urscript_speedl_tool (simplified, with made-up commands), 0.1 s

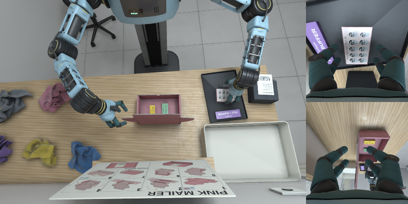R -208 764 153, 34 94 -7, 1 7 100, 42, tips 19 -29 131, 19 29 131, -19 29 131, -19 -29 131. L 331 940 304, -1 100 1, 6 -1 100, 85, tips 19 51 131, 19 -51 131, -19 -51 131, -19 50 131. Base. Camera 1793, -8 96 27, 100 9 0

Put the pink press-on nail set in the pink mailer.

right: speedl(in_tool([0.000, 0.000, 0.000, 0.00, 0.00, 0.00]), a=5)
right: rq_move(159)
right: set_thumb([0.000, 0.000, 0.000])
right: set_index([0.000, 0.000, 0.000])
right: set_middle([0.000, 0.000, 0.000])
right: set_ring([0.000, 0.000, 0.000])
left: speedl(in_tool([0.003, 0.000, 0.003, 0.00, 0.00, 0.00]), a=5)
left: rq_move(61)
left: set_thumb([0.000, 0.000, 0.000])
left: set_index([0.000, 0.000, 0.000])
left: set_middle([0.000, 0.000, 0.000])
left: set_ring([0.000, 0.000, 0.000])
set_base([0.000, 0.000, 0.00])
